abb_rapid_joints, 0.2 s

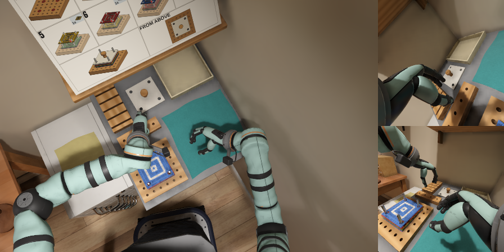R joints 15 18 5 109 94 -103 38, 429 -161 135, -25 59 -77, 92 39 0, 30, tips 13 18 105, 18 60 105, 4 61 105. L joints 67 26 -72 93 50 -93 111, 529 -5 125, 14 0 -99, -99 4 -14, 36, tips 12 -15 106, 20 -66 107, 5 -62 106. Torso joints 290. Base. Camera 275 -95 1147, 22 -5 -97, -19 -98 1
T_ROB_R: MoveAbsJ [14.8,17.7,4.8,108.5,93.5,-103.1,38.3], vmax, fine, tool0;
T_ROB_R: g_MoveTo 29.8;
T_ROB_R: Set_thumb [12.8,18.2,104.6];
T_ROB_R: Set_index [17.7,60.3,104.9];
T_ROB_R: Set_middle [3.7,60.9,104.9];
T_ROB_L: MoveAbsJ [67.1,26.0,-72.5,93.4,49.7,-93.4,110.9], vmax, fine, tool0;
T_ROB_L: g_MoveTo 35.8;
T_ROB_L: Set_thumb [12.4,-15.4,105.9];
T_ROB_L: Set_index [19.6,-65.6,107.3];
T_ROB_L: Set_middle [5.5,-61.9,106.4];
Set_torso [289.6];
Set_base [0.0,0.0,0.0];

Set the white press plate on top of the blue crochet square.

T_ROB_R: MoveAbsJ [14.8,17.7,4.8,108.5,93.5,-103.1,38.2], vmax, fine, tool0;
T_ROB_R: g_MoveTo 30.3;
T_ROB_R: Set_thumb [12.9,18.3,104.7];
T_ROB_R: Set_index [17.7,60.6,104.9];
T_ROB_R: Set_middle [3.7,60.9,104.8];
T_ROB_L: g_MoveTo 80.6;
T_ROB_L: Set_thumb [12.4,10.6,102.9];
T_ROB_L: Set_index [17.6,-88.6,104.3];
T_ROB_L: Set_middle [3.5,-85.9,106.4];
